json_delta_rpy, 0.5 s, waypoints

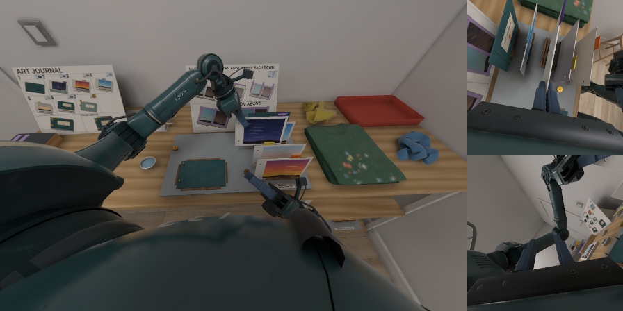R 319 66 186, 4 84 54, 60 41 -69, 36. L 529 160 188, 15 -48 -87, -90 -43 8, 2. Base. Head 22 50. Camera 101 29 537, 60 24 -77, 38 -93 0

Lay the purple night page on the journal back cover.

{"right": {"position": {"x": 12.5, "y": 3.5, "z": -6.3}, "rotation": {"roll": 0.0, "pitch": 0.0, "yaw": 0.4}}, "left": {"position": {"x": -53.3, "y": 105.1, "z": 65.4}, "rotation": {"roll": -4.7, "pitch": 9.3, "yaw": 0.0}, "grip": 0.00}, "head": {"pan": -0.1, "tilt": 0.0}}
